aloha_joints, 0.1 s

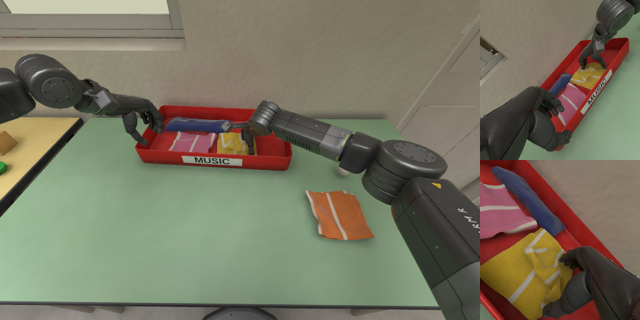R joints 86 15 -87 66 53 -58 48, 668 -28 19, 1 0 -100, 98 21 1, 88, tips 15 -4 125, 21 99 126, 4 99 125, -13 98 122, -27 97 106. L joints 120 60 -110 103 95 -49 16, 545 240 176, 2 -8 -100, -88 47 -5, 35, tips 15 -22 124, 21 -72 125, 4 -72 125, -13 -73 122, -27 -75 109. Torso joints 210. Base. Head 0 40. Camera 139 1 516, 68 0 -73, 0 -100 0
[2.103, 1.051, -1.913, 1.789, 1.656, -0.849, 0.271, 0.37, 0.015, -0.022, 0.124, 0.021, -0.072, 0.125, 0.004, -0.072, 0.125, -0.013, -0.073, 0.122, -0.027, -0.075, 0.109, 1.494, 0.259, -1.517, 1.144, 0.925, -1.004, 0.835, 0.92, 0.015, -0.004, 0.125, 0.021, 0.099, 0.126, 0.004, 0.099, 0.125, -0.013, 0.098, 0.122, -0.027, 0.097, 0.106, 0.210, 0.000, 0.000, 0.000, 0.001, 0.698]

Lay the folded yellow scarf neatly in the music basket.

[2.103, 1.051, -1.913, 1.789, 1.656, -0.850, 0.271, 0.37, 0.015, -0.021, 0.124, 0.021, -0.072, 0.125, 0.004, -0.072, 0.125, -0.013, -0.073, 0.122, -0.027, -0.075, 0.109, 1.490, 0.273, -1.521, 1.175, 0.906, -1.007, 0.858, 1.00, 0.015, -0.012, 0.123, 0.021, 0.104, 0.125, 0.004, 0.106, 0.125, -0.013, 0.106, 0.122, -0.028, 0.103, 0.103, 0.210, 0.000, 0.000, 0.000, 0.002, 0.698]
